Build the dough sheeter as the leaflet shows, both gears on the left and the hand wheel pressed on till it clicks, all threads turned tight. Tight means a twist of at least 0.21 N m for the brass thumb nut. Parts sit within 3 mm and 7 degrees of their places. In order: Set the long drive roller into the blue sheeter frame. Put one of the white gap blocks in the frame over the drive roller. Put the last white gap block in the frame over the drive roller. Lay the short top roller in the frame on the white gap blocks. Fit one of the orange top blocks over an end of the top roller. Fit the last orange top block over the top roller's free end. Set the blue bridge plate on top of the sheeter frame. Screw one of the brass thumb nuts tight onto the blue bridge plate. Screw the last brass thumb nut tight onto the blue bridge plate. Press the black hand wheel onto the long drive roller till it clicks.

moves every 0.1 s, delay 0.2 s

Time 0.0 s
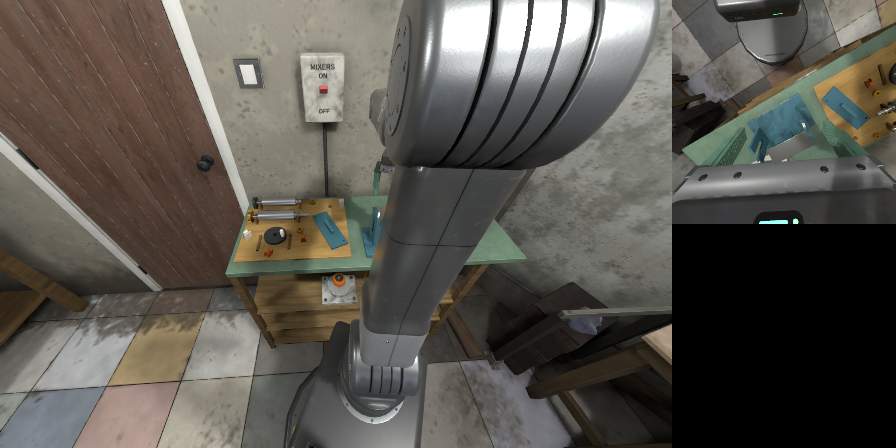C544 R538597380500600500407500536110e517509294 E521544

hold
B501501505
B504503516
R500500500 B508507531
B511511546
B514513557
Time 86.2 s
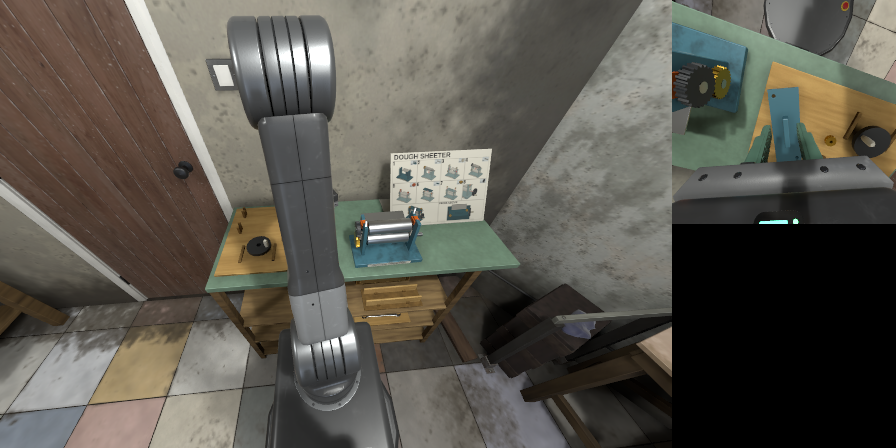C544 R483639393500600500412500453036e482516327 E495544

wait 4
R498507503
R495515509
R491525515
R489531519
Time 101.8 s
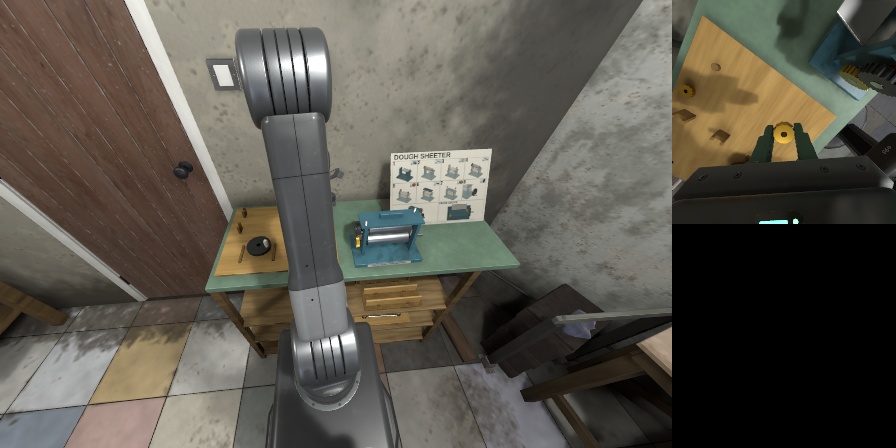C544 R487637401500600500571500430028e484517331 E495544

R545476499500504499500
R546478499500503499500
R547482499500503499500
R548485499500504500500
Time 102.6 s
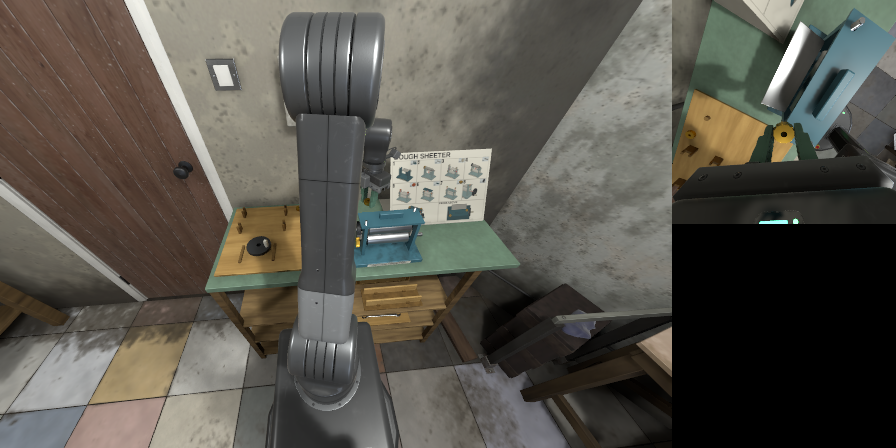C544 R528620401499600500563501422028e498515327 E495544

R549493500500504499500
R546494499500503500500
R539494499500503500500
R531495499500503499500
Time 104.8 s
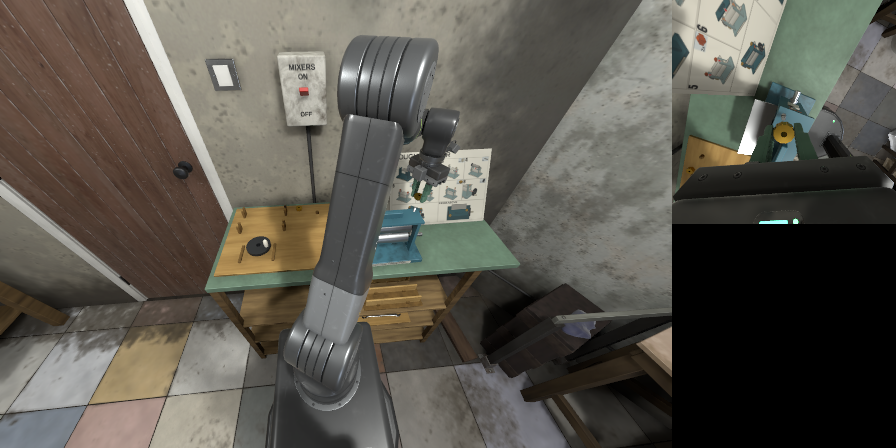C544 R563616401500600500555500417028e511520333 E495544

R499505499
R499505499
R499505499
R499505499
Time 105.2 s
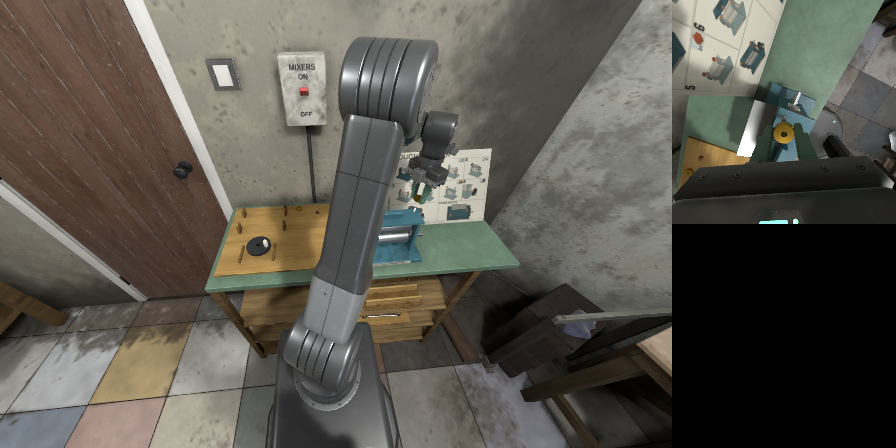C544 R563618401500600500555500417028e512520334 E495544

R499505499
R499504499
R499504499501499499500
R500505499
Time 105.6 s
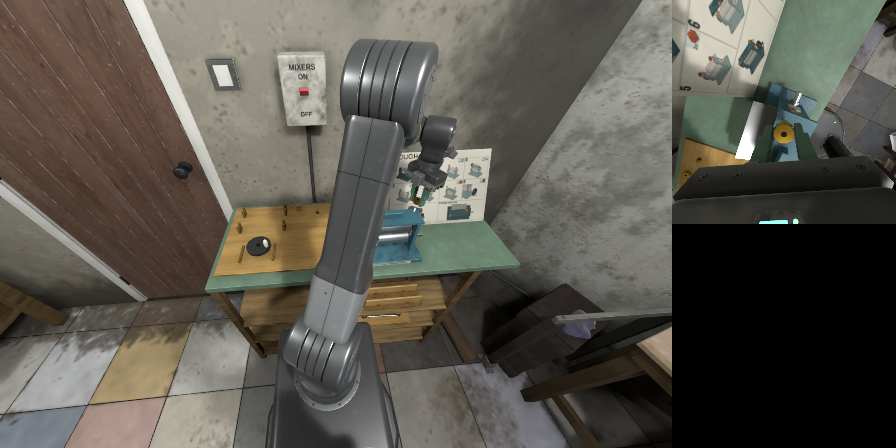C544 R563620401500600500555500417028e512521335 E495544

R500504499500500500500
R499504499
R499504499
R499505499
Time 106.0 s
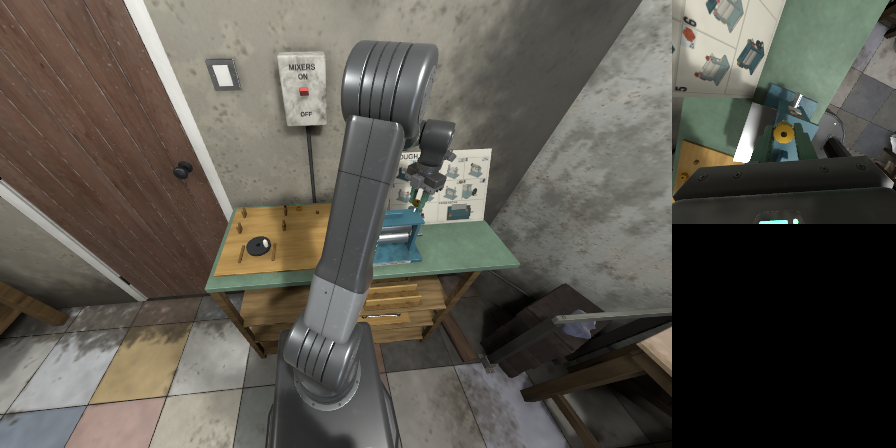C544 R563623401500600500556500417028e513521336 E495544

R499505499
R499505499
R499504499
R499504499
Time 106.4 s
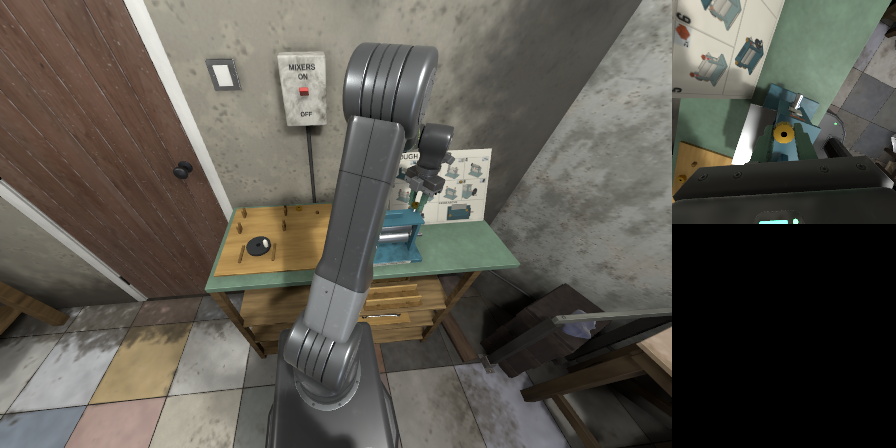C544 R563626401500600500556500417028e513522337 E495544

R499505499
R499503499
hold
hold
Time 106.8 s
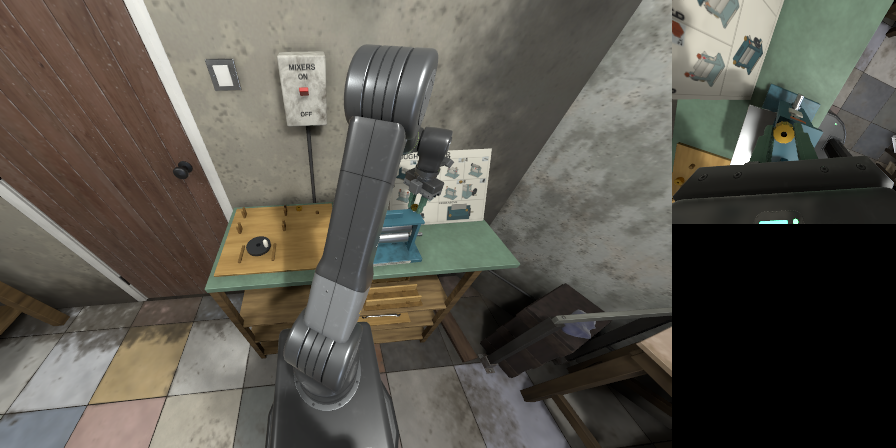C544 R563627401500600500556500417028e513522338 E495544

R499501499500512500500
R499501499500525500500
R499501499501537500500
R499501499501546500500
R499501499500551500500
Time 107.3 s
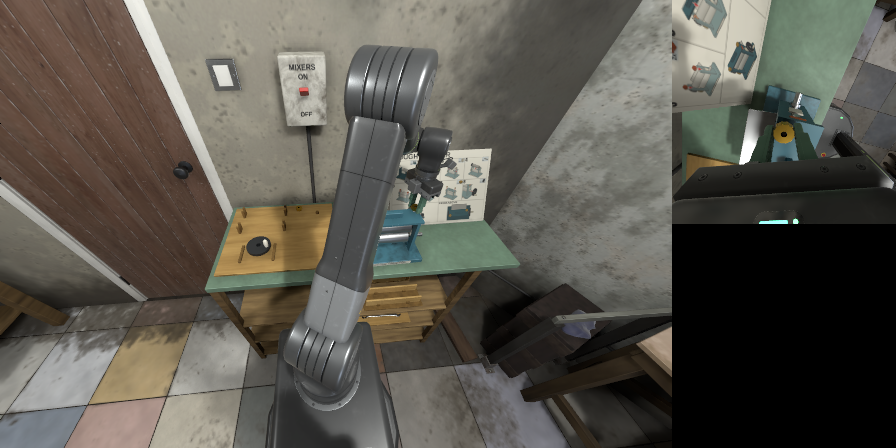C544 R563627401500600500533500406028e514522338 E495544

R499501499500552500500
R499500499501551500500
R499500499501551500500
R499500499501552500500
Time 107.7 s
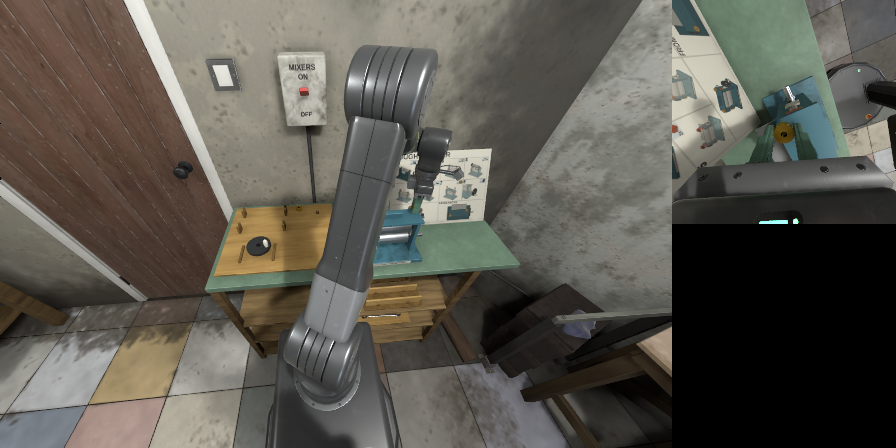C544 R563627401500600500459500409028e513522338 E495544

R499500499501549500500
R499500499501537500500
R499500498501524500500
R499500498500518500500
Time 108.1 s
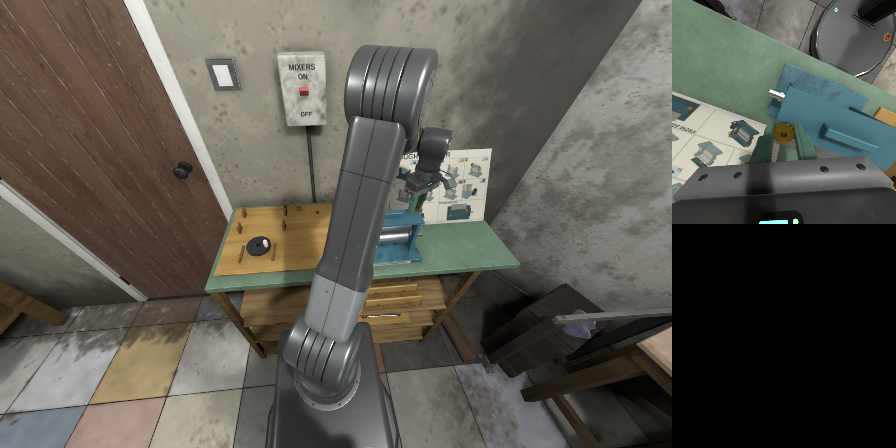C544 R563627401500600500409500459028e513523338 E495544

R499500498500517500500
R499500498500517500500
R499500498500520500500
R499500498500532500500
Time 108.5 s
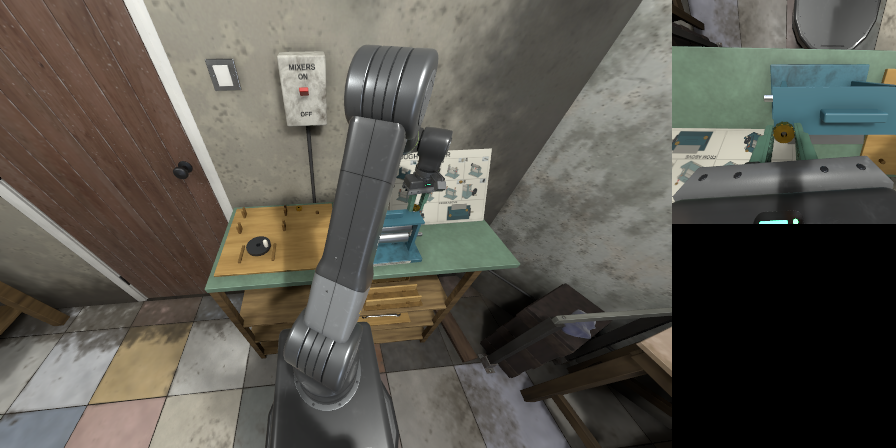C544 R564627401500600500401500487028e514523338 E495544

R499500498500542500500
R499500498500535500500
R499500498500524500500
R499500498500518500500
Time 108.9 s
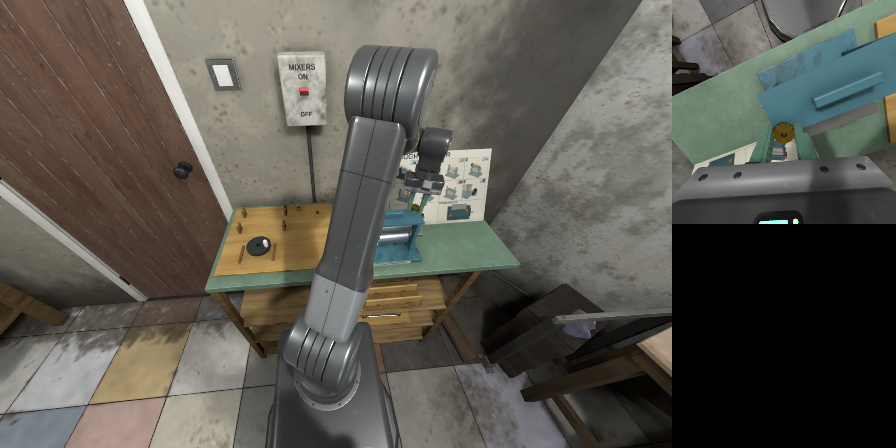C544 R564628401500600500407500535028e514523338 E495544

R499500498500517500500
R498500499500517500500
R498500499500519500500
R498500499501531500500
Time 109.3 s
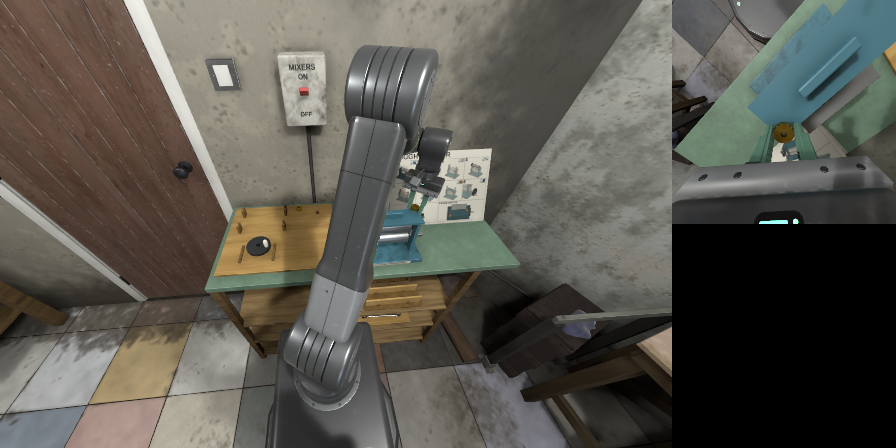C544 R564628401500600500420500560028e514523338 E495544

R499500498501544500500
R499500498500550500500
R498500499500551500500
R498500499501551500500
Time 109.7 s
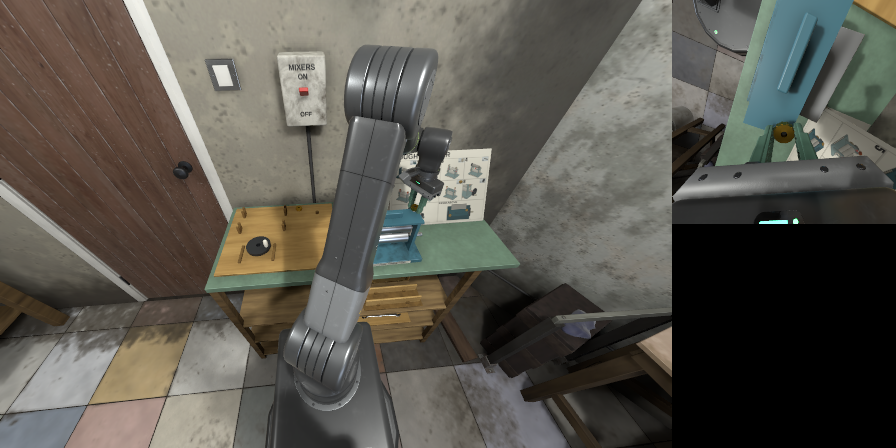C544 R564628401500600500462500592028e514523338 E495544

R498500499501551500500
R498500499501551500500
R498500499501551500500
R498500499501551500500
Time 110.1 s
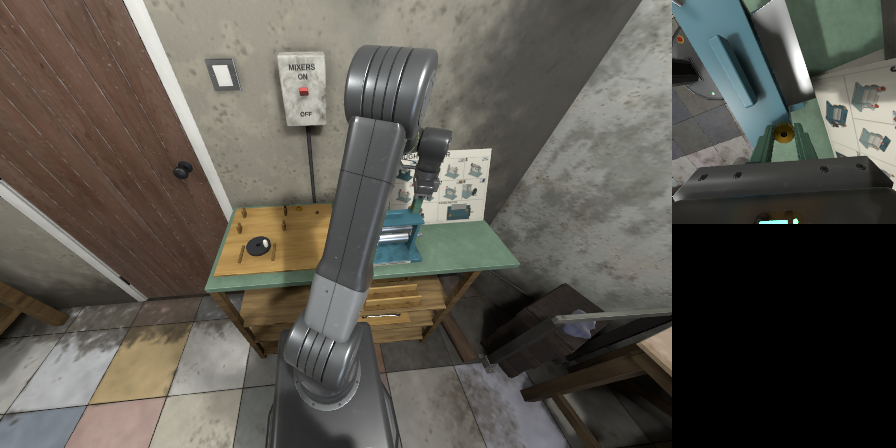C544 R564628401500600500546500589028e513523338 E495544

R498500499501551500500
R499500499501551500500
R499500499501550500500
R499500499501542500500
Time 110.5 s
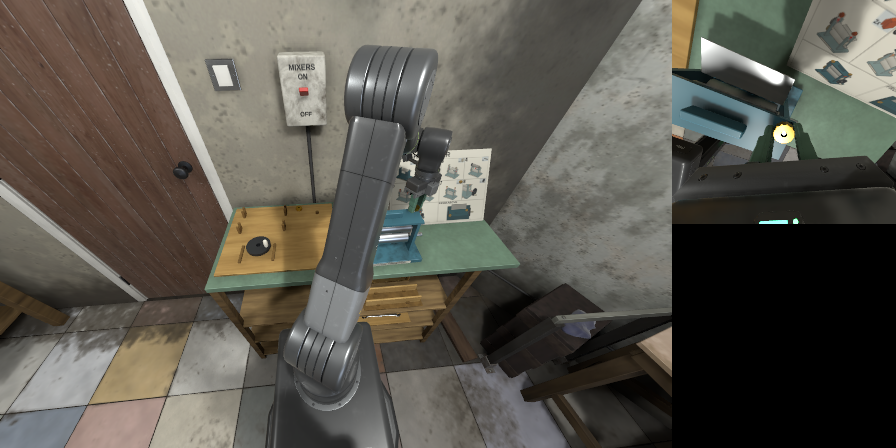C544 R563628401500600500592500540028e513523338 E495544

R499500499501531500510
R499500499501517500508
hold
hold
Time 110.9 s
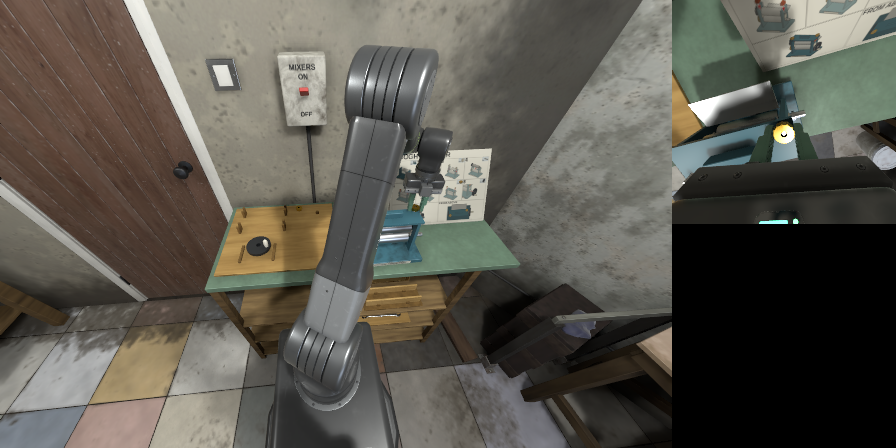C544 R564628401500600500599500485028e514523338 E495544

hold
hold
hold
hold
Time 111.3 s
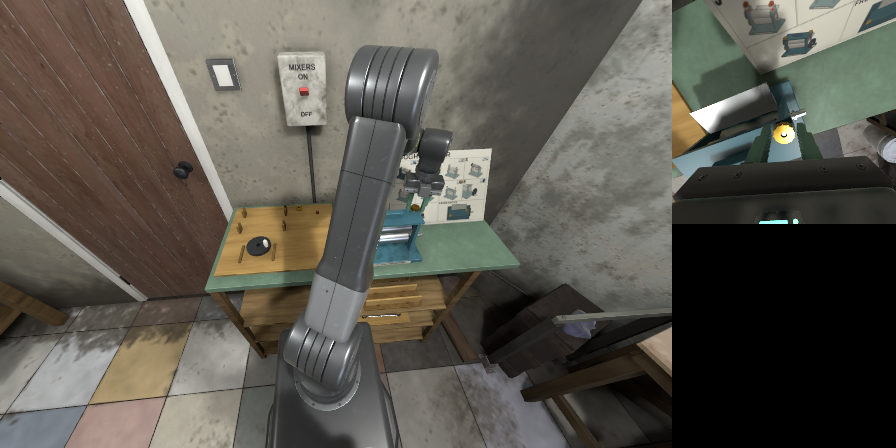C544 R564628401500600501599500483036e514523338 E495544

R499499499500488499500
R499499499500474499500
R499499499500462500500
R499499499499453500500
R499499499499449500500
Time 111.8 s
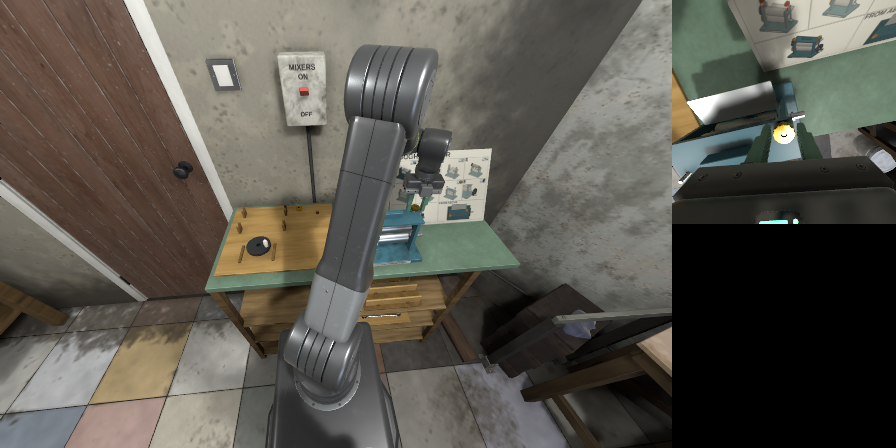C544 R564628401500600501598499519036e514522338 E495544

R499499500500449500500
R499499499500449500500
R499499499500448500500
R499499499500448500500
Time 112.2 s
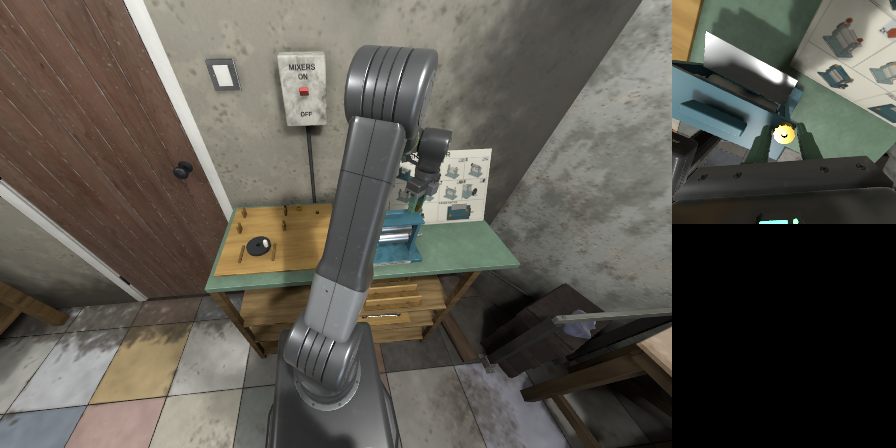C544 R563628401500600500565500576036e514523338 E495544

R499499499500449500500
R499499499500449500500
R499499499500448500500
R499499499500448500500
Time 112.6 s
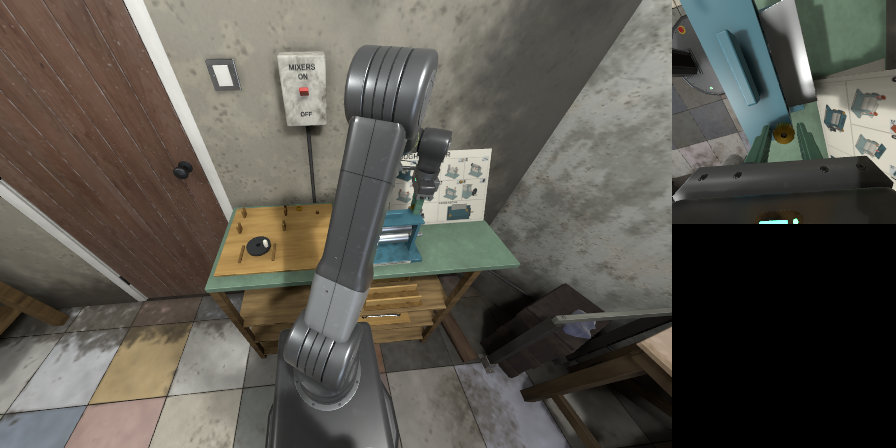C544 R563628401500600500492500600036e514523338 E495544

R499499499500448499500
R499499499500449499500
R499499499500449500500
R500500499500448500500
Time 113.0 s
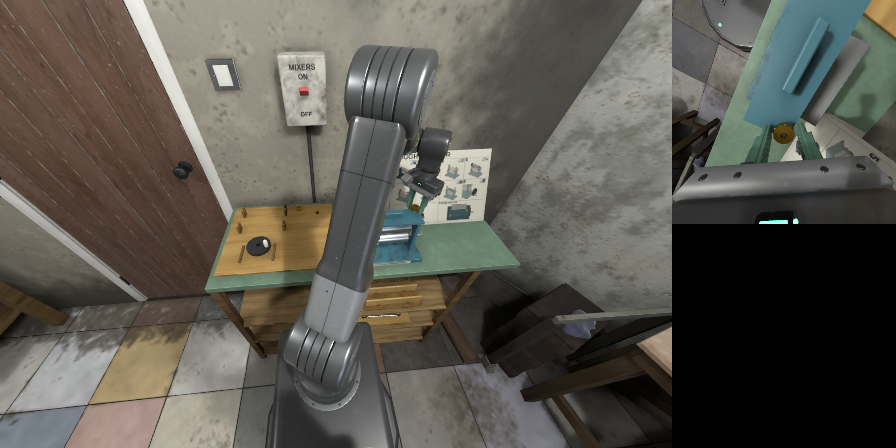C544 R563628401501600500423500564036e513522338 E495544

R500500499500448500500
R499499499500449500500
R499499499500449499500
R499499499500448499500
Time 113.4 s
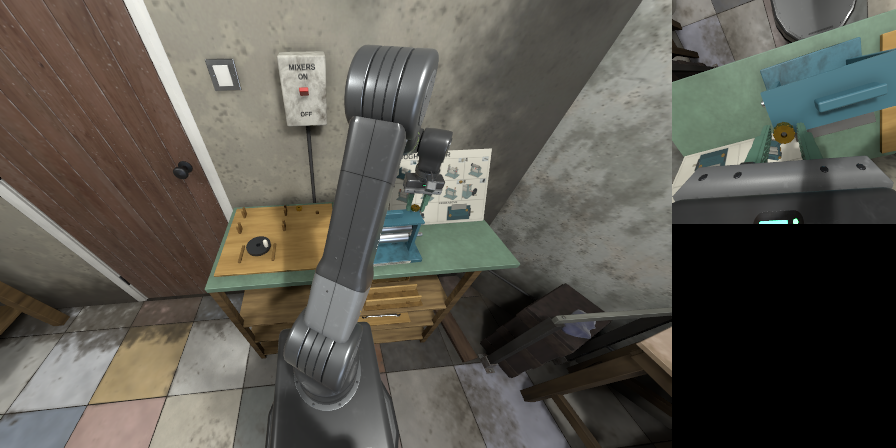C544 R564628401500600500400500490036e514523338 E495544

R499499499500448500500
R499499499500448500500
R499499499500449499500
R499499499500449499500
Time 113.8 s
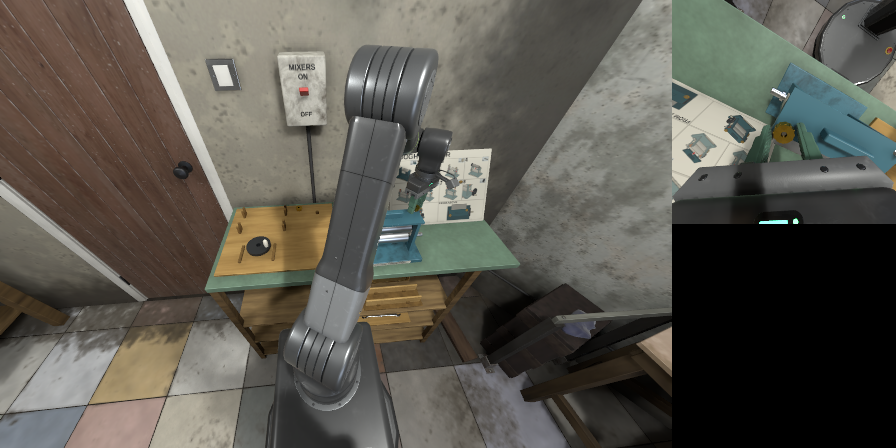C544 R564628401500600500437500423036e514523338 E495544

R499499499500448500500
R499499498500448500500
R499499499500450499500
R499499499500458499500
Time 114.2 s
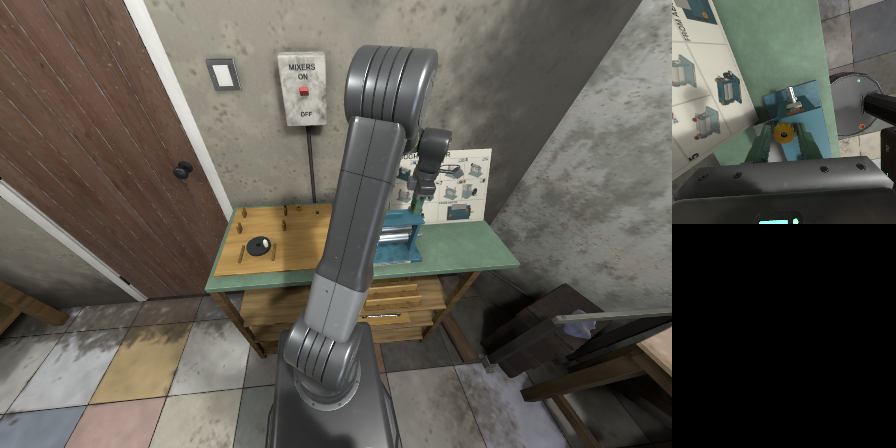C544 R563628401500600500510500401036e514523338 E495544

R499499499500468500500
R499499499500476500500
R499499500500482500500
R499499500500490500500
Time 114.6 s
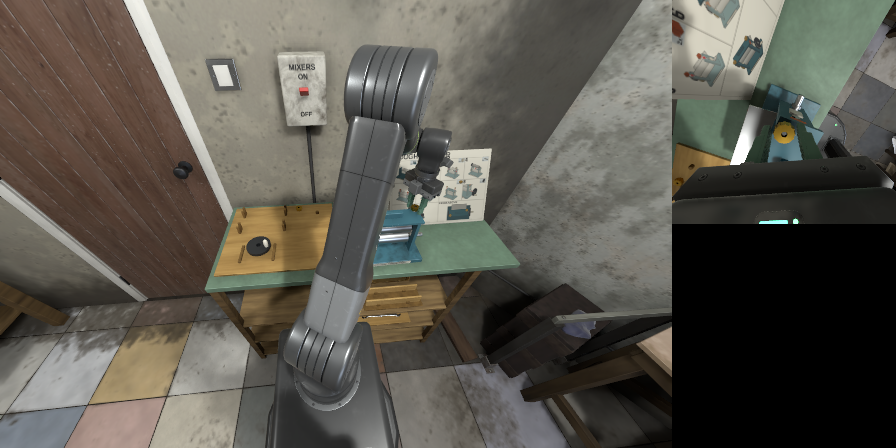C544 R563628401500600500564500423036e513522338 E495544

hold
hold
R499499499500501500464
hold
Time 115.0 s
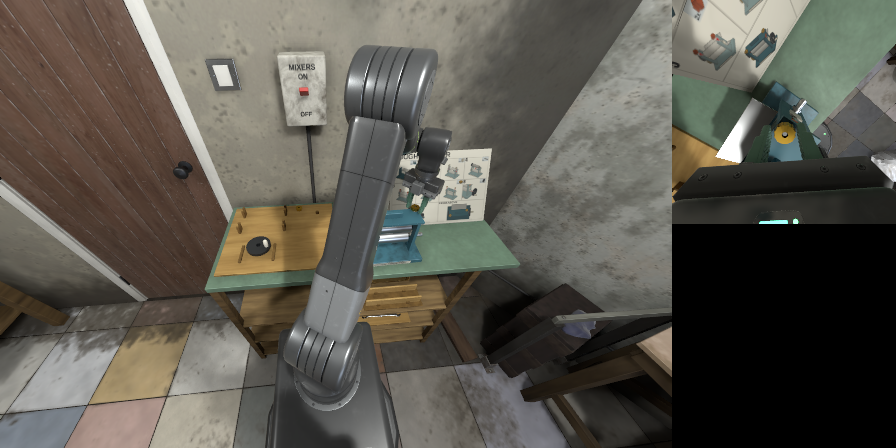C544 R563628401500600500573500432036e514523338 E495544

hold
hold
hold
R499499499
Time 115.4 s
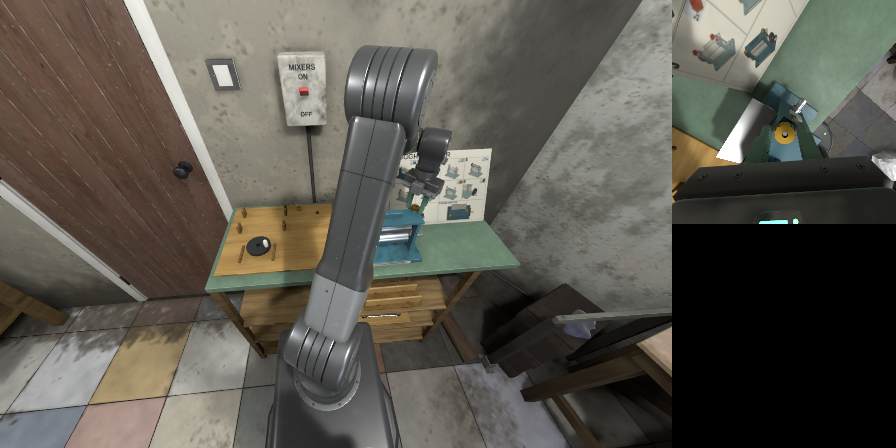C544 R563628401500600500572500431028e513523338 E495544

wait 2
R499499499500512500500
R499499499501526500500
R498499499501539500500
R498499499500548500500
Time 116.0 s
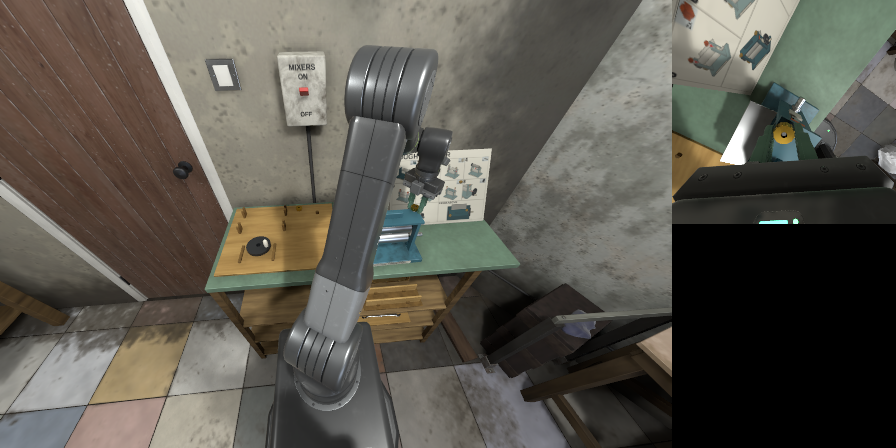C544 R564628401500600500558500419028e514523338 E495544

R498499499500552500500
R498499499501553500500
R498499500501552500500
R498499500501552500500
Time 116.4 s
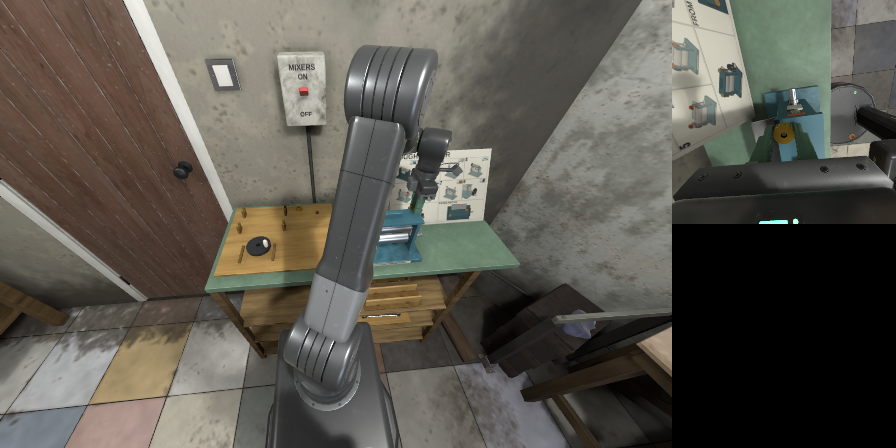C544 R563628401501600500485500401028e513523338 E495544

R499499500501553500500
R499499500501553500500
R499499500501553500500
R499499500501553500500
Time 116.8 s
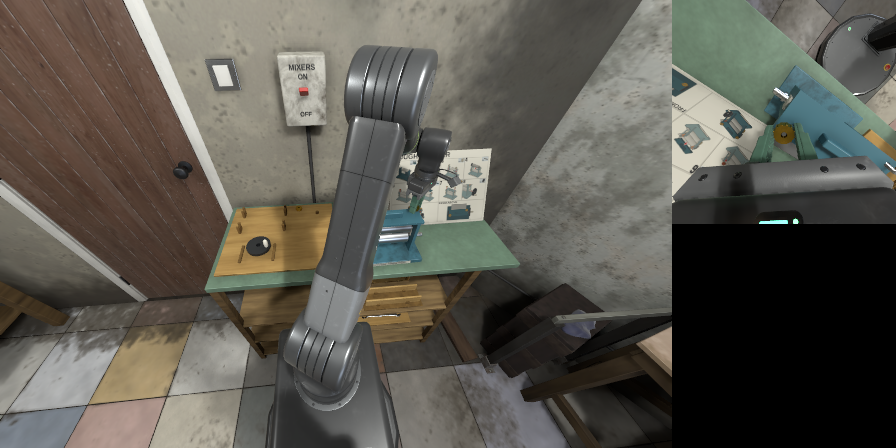C544 R564628401501600500413500450028e513523338 E495544

R499499500501553500500
R499498500501553500500
R499498500501553500500
R499498500501553499500
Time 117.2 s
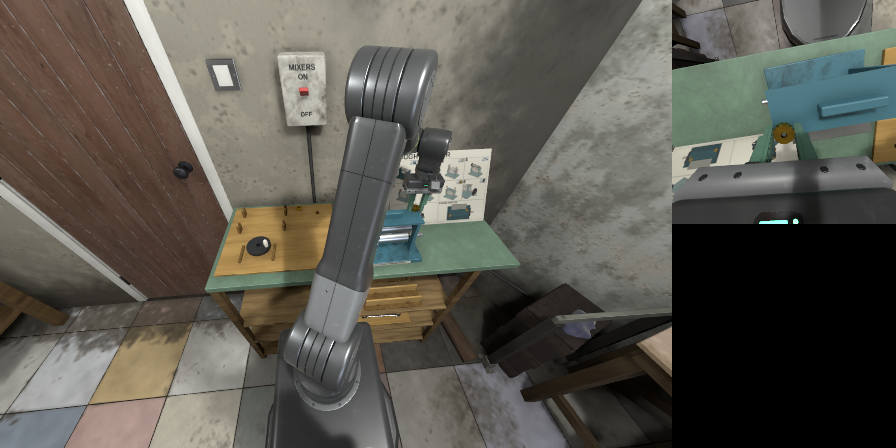C544 R563628401500600499402500519028e514523338 E495544

R499498500501553499500
R499498500501553499500
R499498500501553500500
R499498500501553500500
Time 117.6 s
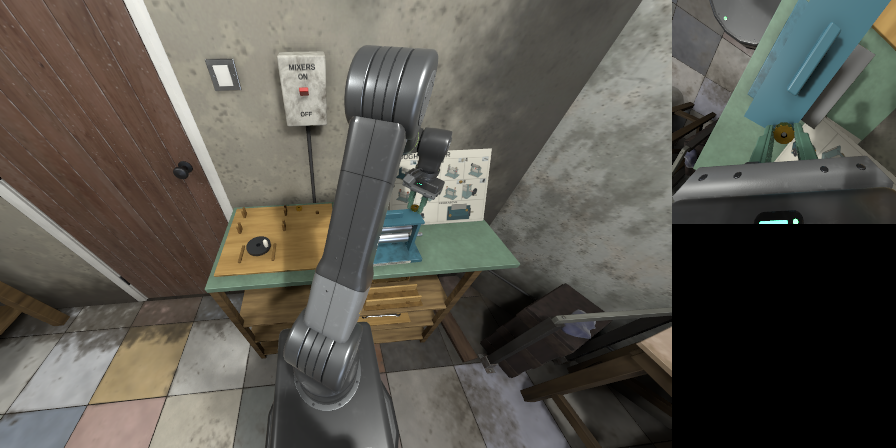C544 R563628401500600500446500584028e514523338 E495544

R499498500501553499500
R499498500501552500500
R499498500501552500500
R499498500501553500500
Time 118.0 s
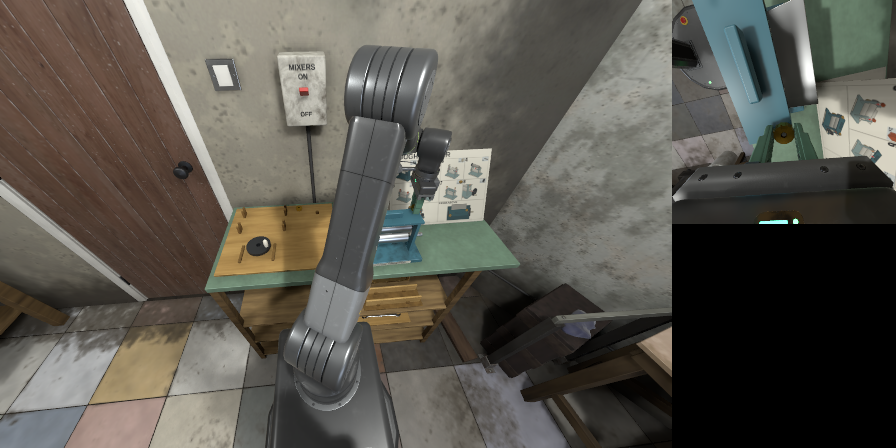C544 R563628401500600500523500597028e514523338 E495544

R499498499501553500500
R499498499501553500500
R499498499501553500500
R499498499501551500500
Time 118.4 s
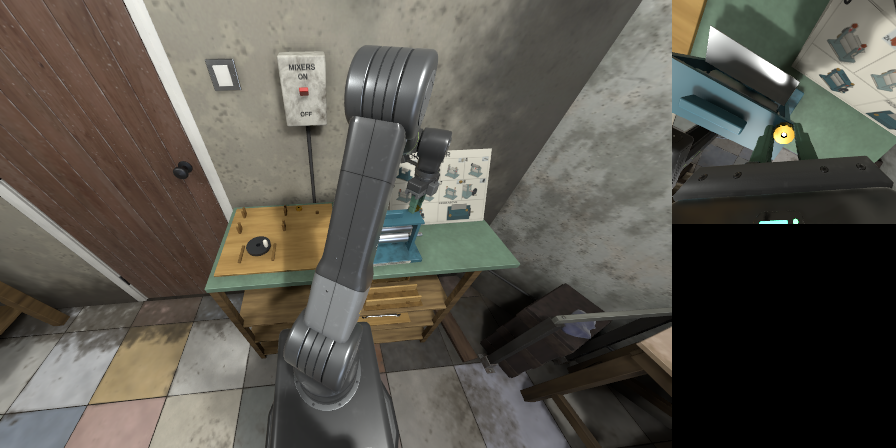C544 R563628401500600500586500551028e514523338 E495544

R499498499501543500500
R499498499500532500510
R499498499500518499508
hold
